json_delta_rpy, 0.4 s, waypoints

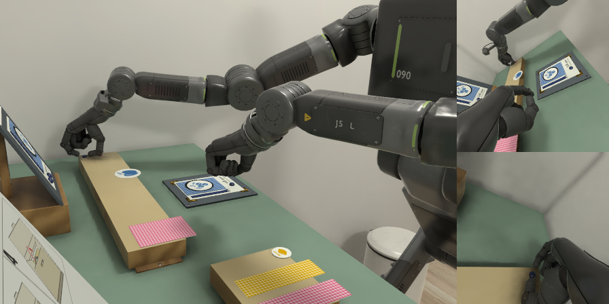R 657 -506 35, 0 0 -100, 86 -51 0, 11, tips 18 28 107, 18 65 108, 6 43 74, -10 40 66, -22 39 59. L 459 -78 91, 3 -12 -99, -25 96 -12, 0, tips 33 -78 95, 29 -110 121, 5 -41 64, -10 -38 59, -22 -38 55. Base. Camera 810 545 402, -46 -83 -32, -88 47 4

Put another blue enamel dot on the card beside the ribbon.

{"right": {"position": {"x": 0.1, "y": 0.8, "z": -6.0}, "rotation": {"roll": 0.0, "pitch": -0.1, "yaw": 0.0}, "grip": 0.09, "thumb": {"thumb_x": -0.1, "thumb_y": 2.6, "thumb_z": -0.2}, "index": {"index_x": 0.0, "index_y": -2.5, "index_z": -0.1}, "middle": {"middle_x": 0.0, "middle_y": 0.0, "middle_z": 0.1}, "ring": {"ring_x": 0.0, "ring_y": 0.0, "ring_z": 0.1}, "little": {"little_x": 0.1, "little_y": 0.0, "little_z": 0.0}}, "left": {"position": {"x": -0.1, "y": 0.0, "z": -0.1}, "thumb": {"thumb_x": 0.0, "thumb_y": 0.1, "thumb_z": 0.0}, "index": {"index_x": 0.0, "index_y": 0.5, "index_z": 0.0}, "middle": {"middle_x": 0.0, "middle_y": 0.0, "middle_z": -0.1}, "ring": {"ring_x": -0.1, "ring_y": 0.0, "ring_z": -0.1}, "little": {"little_x": 0.3, "little_y": -0.1, "little_z": -0.1}}, "base": {"forward": 0.0, "left": -0.1, "turn_left": 0.0}}
